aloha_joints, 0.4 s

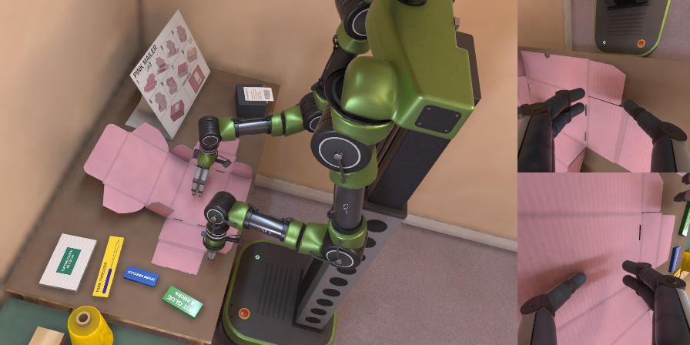R joints -19 -2 84 -6 -83 -69, 416 -38 36, 1 56 -83, 1 83 56, 51, tips 0 -34 145, 12 34 147, -12 34 147. L joints -10 -22 106 -15 -86 -79, 307 151 55, 1 -43 -90, 1 90 -43, 54, tips 0 36 146, 12 -35 146, -12 -35 146. Torso joints 762. Base. Camera 213 877 1372, 1 -62 -79, -97 -20 14
[-0.171, -0.385, 1.842, -0.253, -1.496, -1.376, 0.43, 0.000, 0.036, 0.146, 0.012, -0.035, 0.146, -0.012, -0.035, 0.146, -0.334, -0.041, 1.462, -0.101, -1.454, -1.212, 0.40, 0.000, -0.034, 0.145, 0.012, 0.034, 0.147, -0.012, 0.034, 0.147, 0.762, 0.000, 0.000, 0.000]

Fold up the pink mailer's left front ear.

[-0.219, -0.359, 1.744, -0.278, -1.451, -1.313, 0.42, 0.000, 0.036, 0.146, 0.012, -0.035, 0.147, -0.012, -0.035, 0.147, -0.325, -0.038, 1.423, -0.087, -1.416, -1.223, 0.65, 0.000, -0.065, 0.144, 0.012, 0.035, 0.147, -0.012, 0.035, 0.147, 0.761, 0.000, 0.000, 0.000]
